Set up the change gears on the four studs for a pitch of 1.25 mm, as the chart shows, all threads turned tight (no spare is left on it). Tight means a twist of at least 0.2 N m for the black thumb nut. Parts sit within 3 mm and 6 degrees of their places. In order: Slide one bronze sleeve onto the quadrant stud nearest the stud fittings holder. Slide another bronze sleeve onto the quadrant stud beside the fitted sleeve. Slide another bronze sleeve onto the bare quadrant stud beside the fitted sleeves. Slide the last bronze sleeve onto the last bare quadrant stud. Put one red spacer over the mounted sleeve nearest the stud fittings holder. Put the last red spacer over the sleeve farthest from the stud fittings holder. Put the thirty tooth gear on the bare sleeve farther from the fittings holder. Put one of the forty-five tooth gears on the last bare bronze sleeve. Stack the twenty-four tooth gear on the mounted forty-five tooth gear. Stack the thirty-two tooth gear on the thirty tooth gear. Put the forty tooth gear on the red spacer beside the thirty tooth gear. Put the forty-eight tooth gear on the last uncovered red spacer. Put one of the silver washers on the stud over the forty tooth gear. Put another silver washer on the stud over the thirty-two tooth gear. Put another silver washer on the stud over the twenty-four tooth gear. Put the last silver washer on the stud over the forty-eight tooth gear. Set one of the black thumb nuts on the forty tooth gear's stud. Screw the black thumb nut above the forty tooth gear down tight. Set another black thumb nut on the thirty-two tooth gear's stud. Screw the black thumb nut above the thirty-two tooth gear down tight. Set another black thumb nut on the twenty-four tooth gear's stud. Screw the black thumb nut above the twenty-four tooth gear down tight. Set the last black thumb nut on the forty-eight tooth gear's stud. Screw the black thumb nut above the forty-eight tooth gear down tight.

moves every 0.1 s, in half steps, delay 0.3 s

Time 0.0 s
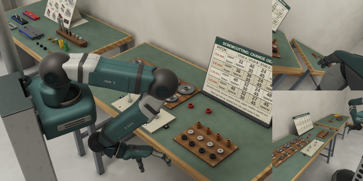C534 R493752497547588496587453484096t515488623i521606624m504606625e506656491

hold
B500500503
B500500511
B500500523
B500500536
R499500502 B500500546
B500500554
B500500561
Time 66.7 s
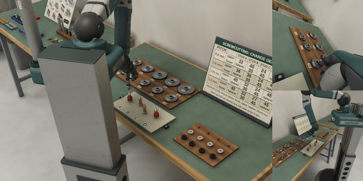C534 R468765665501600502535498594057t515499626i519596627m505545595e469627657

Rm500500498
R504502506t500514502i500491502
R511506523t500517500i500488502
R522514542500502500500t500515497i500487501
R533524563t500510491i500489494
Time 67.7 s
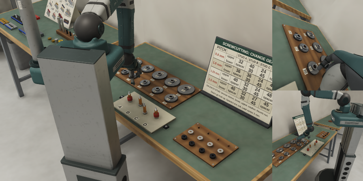C534 R475770678501600503537497593039t516511616i515585620m506544574e471630657

R520538541t500501500
R509530518t500504500i500495499m500500498
R503516504t500499500i500499500m500500499
R501504498t500503499i501496499m500500498
Rt500499500i500501500m500500501
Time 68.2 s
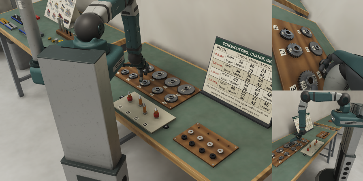C534 R484781697501600502538498593025t516520606i516575607m506544574e472642657

hold
hold
Ri500501501
R500504500
R502518501
R504528502500502500500
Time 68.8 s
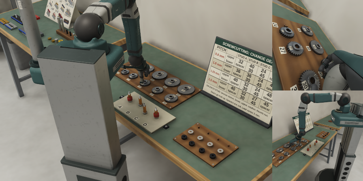C534 R485783697501600503538497592023t516520606i517573607m506544574e472644657

R503528499
R501520498
hold
R500502500
Rt500505500i500495500
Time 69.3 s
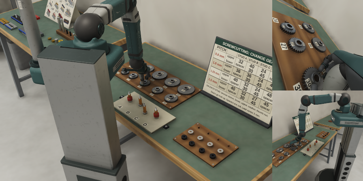C534 R485789697501600503539497592023t516520606i517574608m506544574e472649657

hold
Rt501504500i501495500
Rt501503500i501495500
Ri501495500
Ri500495500
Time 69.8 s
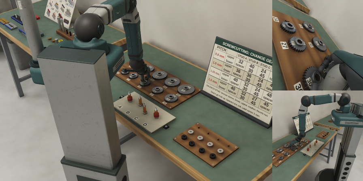C534 R485789697501600503539497592018t516524606i517569608m506544574e472650656

Rt500499500i500499499
Rt500504498i500495497m500500498
Rt501510497i502490495m500500497
Rt501512497i502488495m500500497
R500498500500500500500t501512497i502487495m500500497
R500494500t501511496m500500497
R500490500497500501500t501508497i502490496m500500497
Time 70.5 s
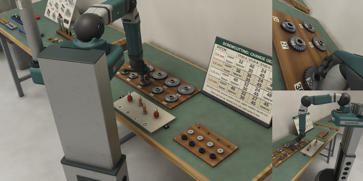C534 R485789697501600503539497592013t517527605i518565607m506544572e472650656

R501486503t500505498i501494498m500500497
R501486503497500501500t500506497i501492497m500500497
Rm500500497
Rm500500497
Rt501507496i502491495
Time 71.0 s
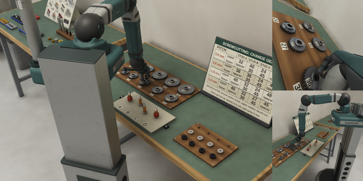C534 R485788697500600501539499592012t517527607i518565608m506544568e472648657

Rt501509496i502490495m500501498
R500494500t501511495i503488494
R500486500496504503500t501512494i503486493
R500480491496506504500
R498476472496506503500
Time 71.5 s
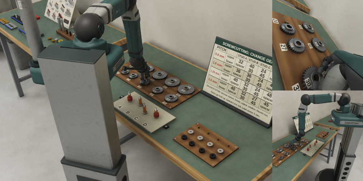C534 R485787697500600500539500592012t517527607i518565608m506544564e473647657

R495472448498506504500
R492470431499506502500
R491470420497506501500
R493472416496508503500
R493472416498510504500
